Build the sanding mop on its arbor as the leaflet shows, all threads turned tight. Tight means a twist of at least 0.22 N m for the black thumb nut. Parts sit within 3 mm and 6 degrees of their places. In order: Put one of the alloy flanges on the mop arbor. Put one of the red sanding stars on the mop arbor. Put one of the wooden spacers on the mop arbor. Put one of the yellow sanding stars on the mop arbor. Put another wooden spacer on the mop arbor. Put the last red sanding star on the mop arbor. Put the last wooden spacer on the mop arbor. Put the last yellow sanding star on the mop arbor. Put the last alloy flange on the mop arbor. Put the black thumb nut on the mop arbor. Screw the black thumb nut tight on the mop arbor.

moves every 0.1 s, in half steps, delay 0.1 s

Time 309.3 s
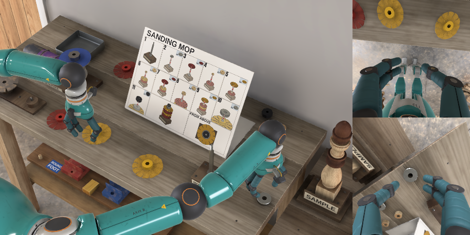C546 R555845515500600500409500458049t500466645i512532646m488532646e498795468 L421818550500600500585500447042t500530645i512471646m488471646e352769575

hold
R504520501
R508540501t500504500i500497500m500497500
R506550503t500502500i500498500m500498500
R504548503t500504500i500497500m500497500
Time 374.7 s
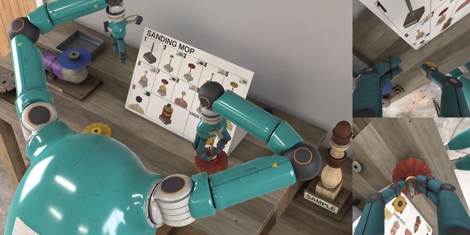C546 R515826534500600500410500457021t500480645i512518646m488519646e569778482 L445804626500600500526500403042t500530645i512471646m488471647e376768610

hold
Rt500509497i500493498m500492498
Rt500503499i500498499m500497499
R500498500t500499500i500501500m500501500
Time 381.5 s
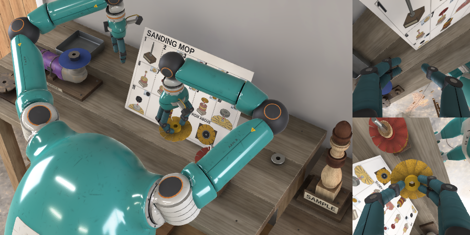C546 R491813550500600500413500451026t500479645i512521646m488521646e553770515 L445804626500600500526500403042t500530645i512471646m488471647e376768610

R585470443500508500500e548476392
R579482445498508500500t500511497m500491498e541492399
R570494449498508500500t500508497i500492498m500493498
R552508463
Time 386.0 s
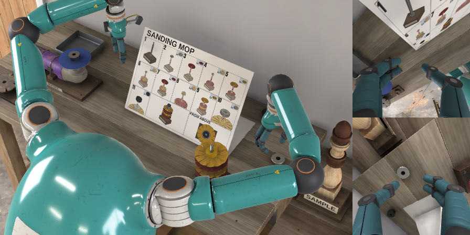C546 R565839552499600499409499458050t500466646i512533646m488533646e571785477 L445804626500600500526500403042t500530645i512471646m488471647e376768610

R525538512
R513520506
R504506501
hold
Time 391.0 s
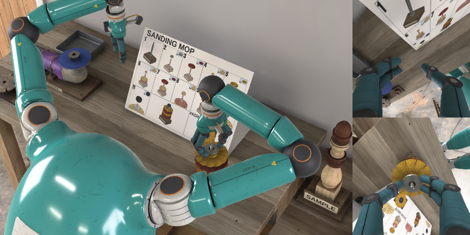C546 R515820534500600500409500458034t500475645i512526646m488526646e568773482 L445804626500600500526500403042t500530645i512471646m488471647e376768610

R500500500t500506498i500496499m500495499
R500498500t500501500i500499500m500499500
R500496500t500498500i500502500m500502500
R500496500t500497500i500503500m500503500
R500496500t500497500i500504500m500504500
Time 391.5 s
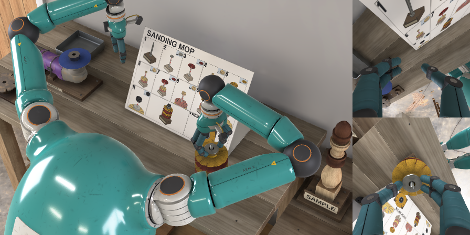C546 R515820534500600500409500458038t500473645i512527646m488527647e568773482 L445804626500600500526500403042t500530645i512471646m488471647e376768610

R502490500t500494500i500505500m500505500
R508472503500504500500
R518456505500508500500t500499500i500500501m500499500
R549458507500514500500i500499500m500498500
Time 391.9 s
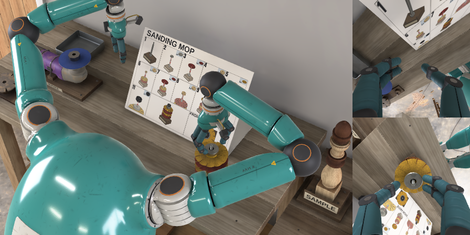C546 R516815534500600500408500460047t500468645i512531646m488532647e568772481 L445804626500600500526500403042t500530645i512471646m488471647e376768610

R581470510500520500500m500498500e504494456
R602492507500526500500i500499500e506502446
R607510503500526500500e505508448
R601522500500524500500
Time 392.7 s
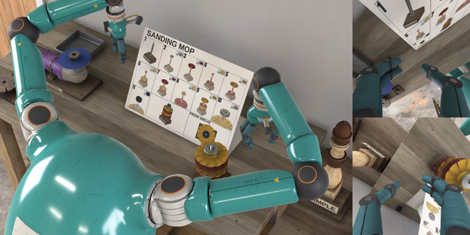C546 R552817536500600500400500490044t500469645i512530647m488530647e569774465 L445804626500600500526500403042t500530645i512471646m488471647e376768610

R508504499500502500500
hold
R498500502
B500500501
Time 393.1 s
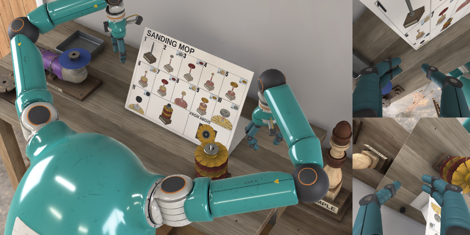C546 R555818535500600500400500492044t500469645i512530647m488530647e569774463 L445804626500600500526500403042t500530645i512471646m488471647e376768610

B499496508
B498489521
B497481536
B497475548
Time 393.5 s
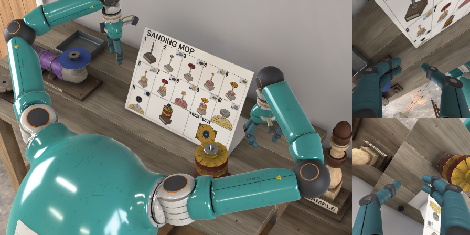C546 R554818539500600500401500488044t500469645i512530647m488530647e571774466 L441804625500600500530500405042t500530645i512471646m488471647e374768607

B497470556
B497468560
B497468561
B497470557
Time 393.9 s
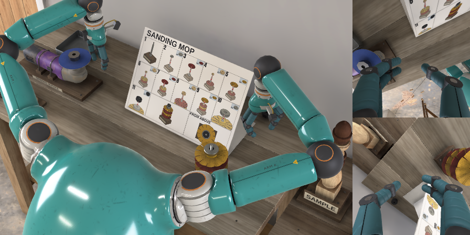C546 R553818551500600500404500471044t500469645i512530647m488530647e582774481 L427804616500600500546500411042t500530645i512471646m488471647e364768588

B497474550
B498480539
B498487525
hold
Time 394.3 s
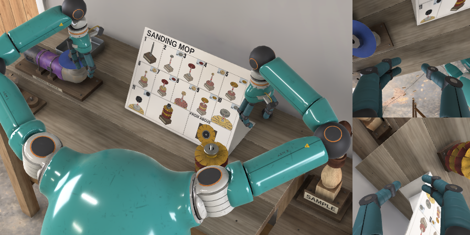C546 R551818560500600500409500458044t500469645i512530647m488530647e589774497 L417804607500600500557500418042t500530645i512471646m488471647e357768569

hold
hold
hold
hold
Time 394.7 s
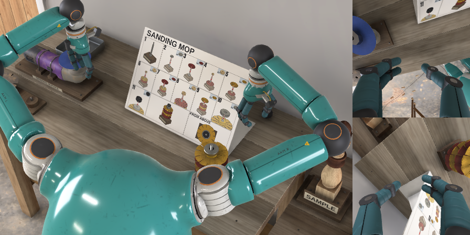C546 R550818561500600500409500457044t500469645i512530647m488530647e590774498 L416804607500600500558500419042t500530645i512471646m488471647e357768567

hold
hold
hold
R520504515500504500500
R540512532500508500500
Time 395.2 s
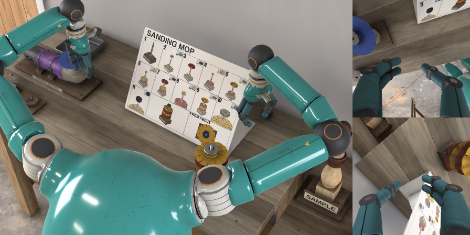C546 R550818561500600500409500457044t500469645i512530647m488530647e590774498 L416804607500600500558500419042t500530645i512471646m488471647e357768567

R551526550500512500500
R553540566500514500500
R548552578500514500500
R540558585500516500500
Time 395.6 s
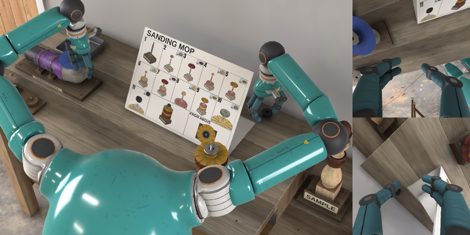C546 R560823571500600500406500465044t500469645i512530647m488530647e589778503 L416804607500600500558500419042t500530645i512471646m488471647e357768567

R530562589500516500500e473530563
R521562590502516498500e466528568
R512560587502514498500e460528567
R505556579502514498500
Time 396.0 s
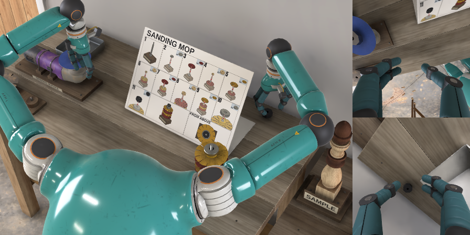C546 R568836590499600499403499476044t500469645i512530647m488530647e583784517 L416804607500600500558500419042t500530645i512471646m488471647e357768567

R499544563502512498500
R496536544500508498500
R497518524
hold
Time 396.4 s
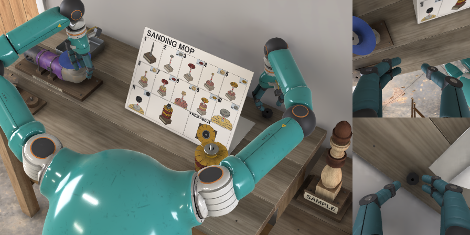C546 R568846603500600499401500485044t500469645i512530647m488530647e574790529 L416804607500600500558500419042t500530645i512471646m488471647e357768567

R498500502502500500500
hold
R500500500
hold
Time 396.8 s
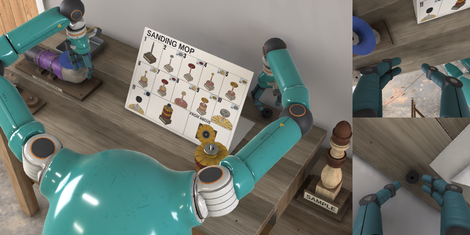C546 R568847604500600500401500485044t500469645i512530647m488530647e574790530 L416804607500600500558500419042t500530645i512471646m488471647e357768567

hold
hold
R498516500t500502500i500498500m500498500
R498532500t500506499i500495499m500495499
R498540500t500502500i500498500m500498500
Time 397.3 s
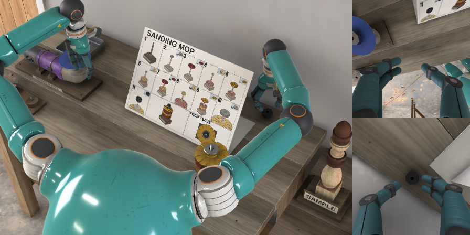C546 R567849604500600500401500485043t500470645i512529647m488529647e574791529 L416804607500600500558500419042t500530645i512471646m488471647e357768567

R500536500t500506499i500495499m500495499
R500530500t500504500i500496500m500496500
R500520500i500496500
R500512500t500503501i500496501m500496501
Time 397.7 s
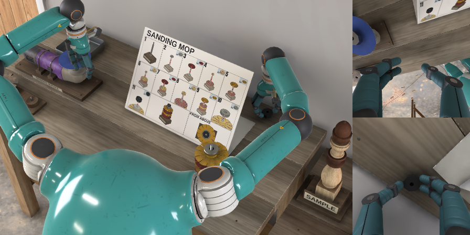C546 R567856604500600500401500485032t500475645i512525646m488525646e574795529 L416804607500600500558500419042t500530645i512471646m488471647e357768567

Rt500501500i500499500m500499500
Rt500506498i500496499m500496499
Rt500511496i500493497m500493497
Rt500512496i500492497m500492497
Rt500512497i500491498m500491498
R500498500
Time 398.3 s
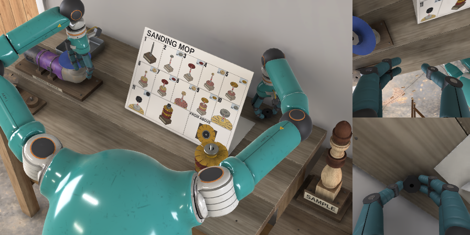C546 R567857604500600500401500485029t500477645i512523646m488523646e574795529 L416804607500600500558500419042t500530645i512471646m488471647e357768567

R500486500500498500500i500491498
R500472500500492500500
R500458498500482500500
R499450492498474500500
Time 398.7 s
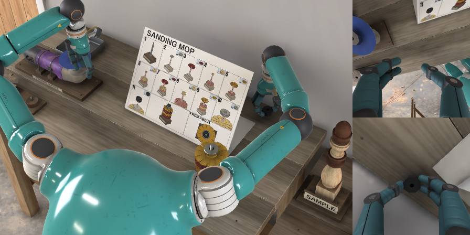C546 R567854604500600500402500481029t500477645i512523646m488523646e574794529 L416804607500600500558500419042t500530645i512471646m488471647e357768567

R498442488500468500500
R499440482500464500500e512464484
R498438473500462500500
R495440467498462500500
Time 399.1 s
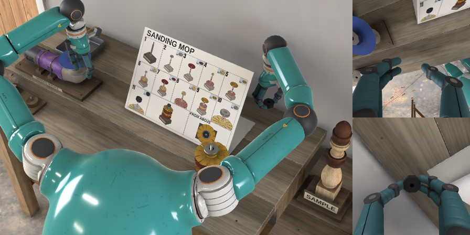C546 R567841601500600500410500457029t500477645i512523646m488523646e576788527 L416804607500600500558500419042t500530645i512471646m488471647e357768567

R493446463498464500500
R492448460500464502500
R488452456500462502500
R487454452498462500500
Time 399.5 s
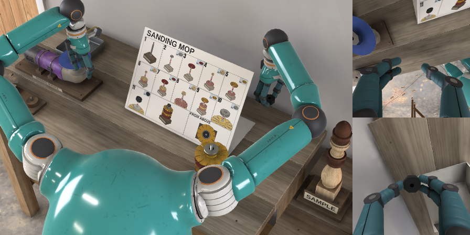C546 R565829593500600500425500434029t500477645i512523646m488523646e580782521 L416804607500600500558500419042t500530645i512471646m488471647e357768567

R483458451498462500500
R481460451500464500500
R479464449500464500500
R477466448498462500500
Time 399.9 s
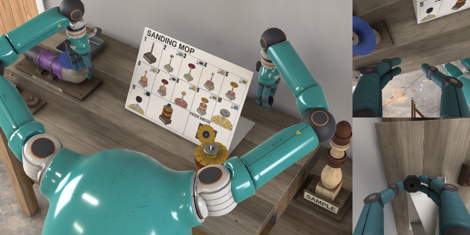C546 R562820582501600501447501415029t500477645i512523646m488523646e584779513 L416804607500600500558500419042t500530645i512471646m488471647e357768567

R473470448498462502500e511478467
R471472447500462502500e511480467
R469474447500462500500
R467476449498464500500
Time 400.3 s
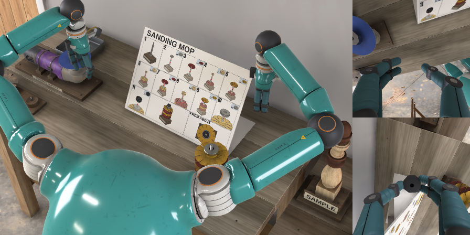C546 R556813570501600501473501404029t500477645i512523646m488523646e587775506 L416804607500600500558500419042t500530645i512471646m488471647e357768567

R465480449498464502500
R465480449498462502500
R461482450500462500500
R458482452500464500500
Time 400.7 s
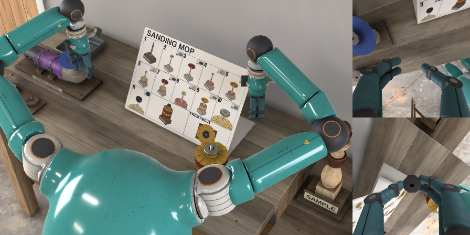C546 R548809559501600500501500400029t500477645i512523646m488523646e589773501 L416804607500600500558500419042t500530645i512471646m488471647e357768567

R458486452498462500500
R456488451498462500500
R454490453498464502500e499488494
R454492455500464502500
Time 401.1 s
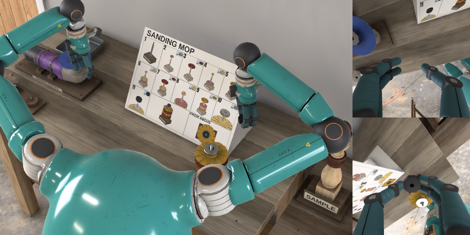C546 R538805548501600501529500404029t500477645i512523646m488523646e589771499 L416804607500600500558500419042t500530645i512471646m488471647e357768567

R452494455500462500500
R450496456500462500500
R447498460498462500500
R447500460498462502500
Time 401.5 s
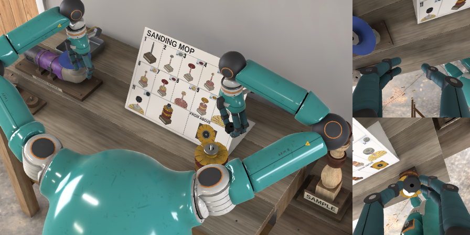C546 R528804538501600501555500416029t500477645i512523646m488523646e588769499 L416804607500600500558500419042t500530645i512471646m488471647e357768567

R447504462498462502500
R447510464500464500500e483490532
R452514469500468500500
R459518476500470500500
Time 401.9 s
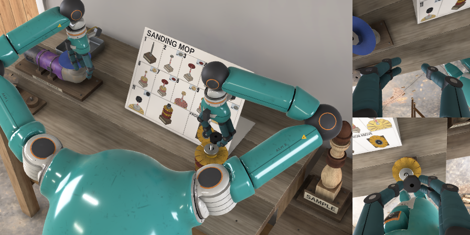C546 R516806530501600501576500435029t500477645i512523646m488523646e585768506 L416804607500600500558500419042t500530645i512471646m488471647e357768567

R472520486498476502500
R483520492498484502500
R493514495500492500500
hold
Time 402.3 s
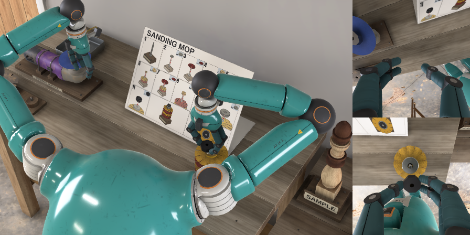C546 R511810527500600500585500448029t500477645i512523646m488523646e582768512 L416804607500600500558500419042t500530645i512471646m488471647e357768567

hold
hold
hold
R511500520
R521504537498500502500
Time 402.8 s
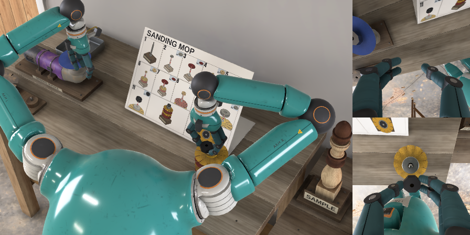C546 R511810527500600501585500448029t500478645i512523646m488523646e582768512 L416804607500600500558500419042t500530645i512471646m488471647e357768567

R521508535
R515510522
R507506511
hold
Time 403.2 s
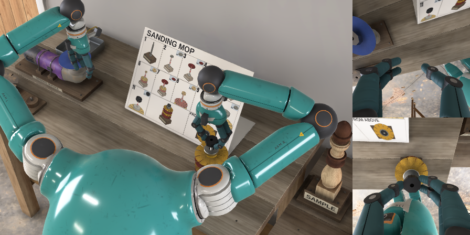C546 R515812533500600499585500448029t500477645i512523646m488523646e584772511 L416804607500600500558500419042t500530645i512471646m488471647e357768567

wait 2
R498504500
R498510498
R500512498
R500512500
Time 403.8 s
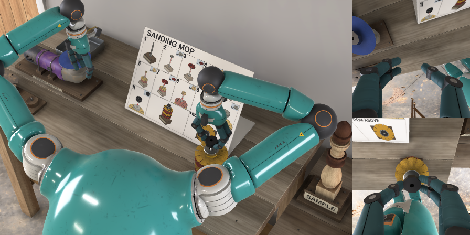C546 R514813534500600500585500448029t500478645i512523646m488523646e584773511 L416804607500600500558500419042t500530645i512471646m488471647e357768567

R498512500
R498510500
R500510498
R498512498
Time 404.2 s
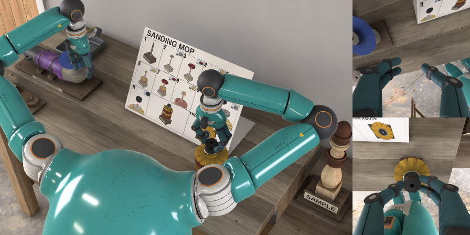C546 R514815534500600500585500448029t500478645i512523646m488523646e584774512 L416804607500600500558500419042t500530645i512471646m488471647e357768567

R498498500
hold
hold
hold
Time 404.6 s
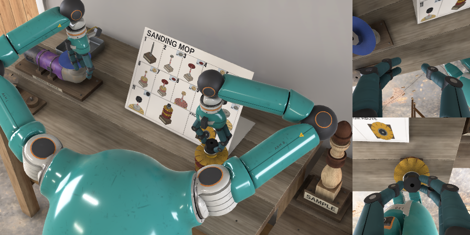C546 R514815534500600500585500448029t500478645i512523646m488524647e584774512 L416804607500600500558500419042t500530645i512471646m488471647e357768567

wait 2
R500500500502546500500
R500500498502590500500
R500500498500608500500e500476486
R500500498500610500500
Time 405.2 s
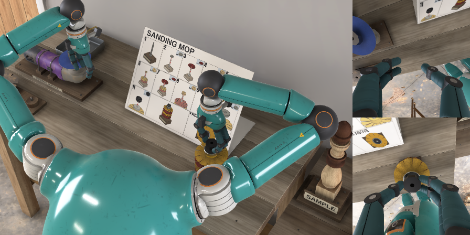C546 R515815534500600501564501423029t500478645i512523646m488523646e584773510 L416804607500600500558500419042t500530645i512471646m488471647e357768567

R498500498502610500500
R498500498502610500500
R498500498500610500500e499480490
R498500500500610502500
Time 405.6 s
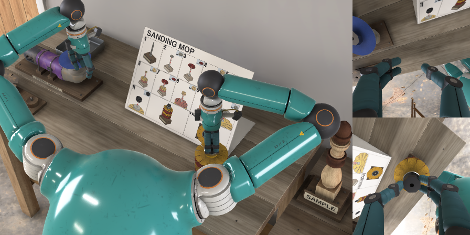C546 R515815534500600500488501401029t500477645i512523646m488523646e584769508 L416804607500600500558500419042t500530645i512471646m488471647e357768567

R498500500502610500500
R498500500502610500500
R498500500502610502500
R498500500502610502500e498482488
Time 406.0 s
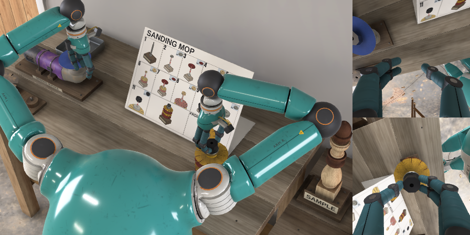C546 R515815534501600500419500441029t500477645i512522646m488523646e584765506 L416804607500600500558500419042t500530645i512471646m488471647e357768567

R498500500502610500500
R496500499502610500500
R498500502502610502500
R498500502500610502500e497486492
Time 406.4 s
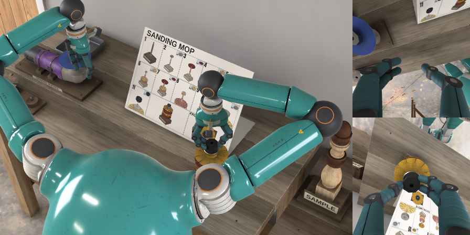C546 R515815533500600500402500519029t500477645i512522646m488522646e584762504 L416804607500600500558500419042t500530645i512471646m488471647e357768567

R498500502500610500500t500513495i500493498
R498500502502610500500
R498500502502612500500
R498500502502612500500e497484492
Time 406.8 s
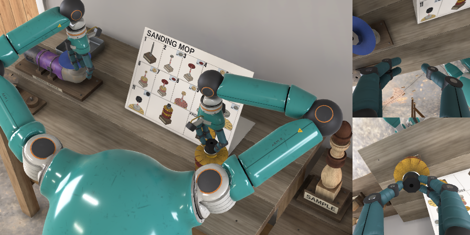C546 R515815533500600500447501585029t500477645i512522646m488522646e583760503 L416804607500600500558500419042t500530645i512471646m488471647e357768567

R498498502502610500500
R498498502502610500500
R500500502502610500500
R500500502502610500500e497488492
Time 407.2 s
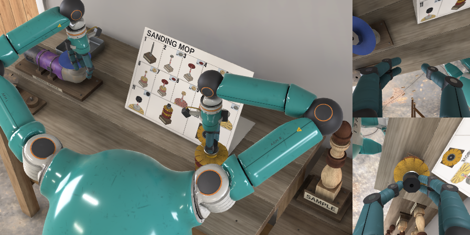C546 R515816533500600499526501597028t500477645i512522646m488522646e582757502 L416804607500600500558500419042t500530645i512471646m488471647e357768567

R500498502502610500500
R500498502502610500500t500509497i500494499m500494498
R500500502502610500500t500503499i500498499m500498499
R500500502502602500500t500499500i500501500m500501500e495486491
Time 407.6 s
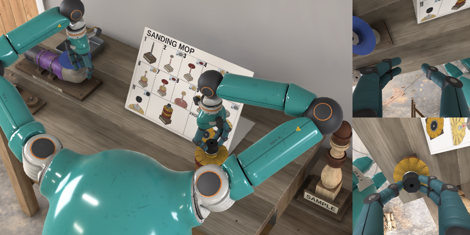C546 R515816533500600500588500547029t500477645i512522646m488523646e582755500 L416804607500600500558500419042t500530645i512471646m488471647e357768567

R500500500502564500500t500498500i500502500m500502500
R500498500500524500500t500497500i500503500m500503500
Rt500496500i500504500m500504500
hold
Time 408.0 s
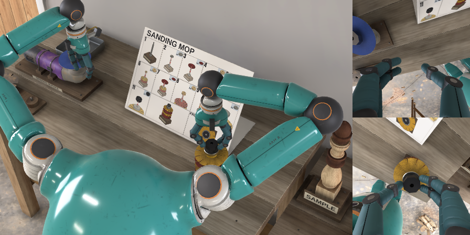C546 R515815534500600500600500500033t500475645i512525646m488525647e582754499 L416804607500600500558500419042t500530645i512471646m488471647e357768567

Ri500503500
R500502500500492500500t500498500
R500502500500454500500m500501500
R500500500500412500500
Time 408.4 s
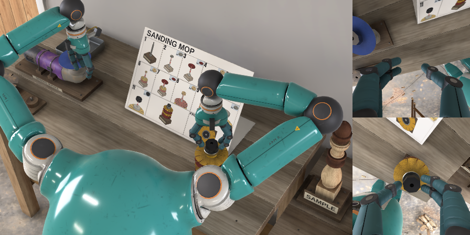C546 R515815534500600500600500502040t500471645i512528647m488528647e581754499 L416804607500600500558500419042t500530645i512471646m488471647e357768567

R500500500500394498500
R500500500498390498500e503506507
R500500500498388500500
R500500500498388500500
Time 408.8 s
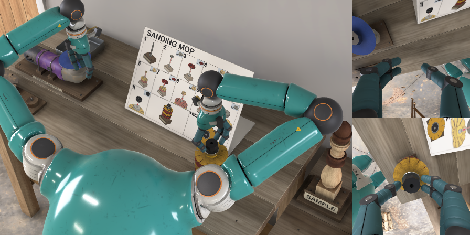C546 R515816534500600500574500568041t500470645i512529647m488529647e582756501 L416804607500600500558500419042t500530645i512471646m488471647e357768567

R502500500498390500500
R500500500498390500500e503508505
R500500500498388500500
R500500500500388500500
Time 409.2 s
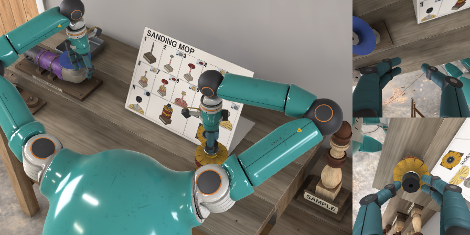C546 R515815534500600500500500600041t500470645i512529647m488529647e583758502 L416804607500600500558500419042t500530645i512471646m488471647e357768567

R500500500500390500500
R500500500498390500500e501508506
R500500500498388500500
R500500500498388500500
